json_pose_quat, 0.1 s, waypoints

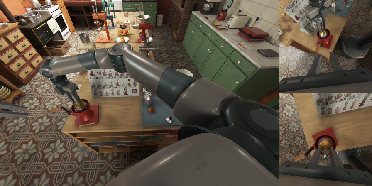R 668 100 1038, 0 0 -100, -77 -64 0, 36. L 649 316 1131, 4 -50 -86, -100 -8 0, 36. Base. Head -32 50. Camera 122 -37 1603, 54 -34 -77, -53 -85 0
{"right": {"position": [0.668, 0.100, 1.038], "rotation": [0.002, 0.906, -0.424, -0.002], "gripper": 0.036}, "left": {"position": [0.649, 0.316, 1.131], "rotation": [0.177, 0.711, -0.653, 0.191], "gripper": 0.036}, "base": [0.000, 0.000, 0.000], "head": [-0.554, 0.881]}

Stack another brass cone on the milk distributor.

{"right": {"rotation": [0.001, 0.905, -0.426, 0.001], "gripper": 0.045}, "left": {"rotation": [0.176, 0.710, -0.655, 0.191]}, "head": [-0.553, 0.880]}
